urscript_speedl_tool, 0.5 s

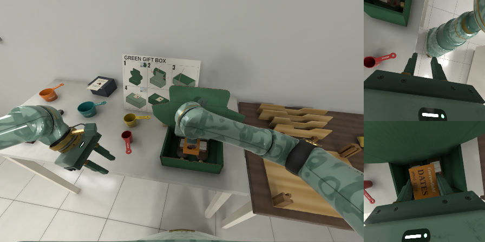R 43 461 330, 7 90 42, 99 -1 -16, 56. L -236 439 204, 46 88 -8, -15 -1 -99, 36. Base. Head 0 49. Camera 1476, 0 75 66, 100 0 0

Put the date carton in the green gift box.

speedl(in_tool([-0.020, 0.009, 0.170, 0.00, 0.11, 0.00]), a=5) # right
rq_move(149) # right
speedl(in_tool([0.000, 0.000, 0.000, 0.00, 0.00, 0.00]), a=5) # left
rq_move(172) # left
set_base([0.000, 0.000, 0.000])
set_head([0.00, 0.00])
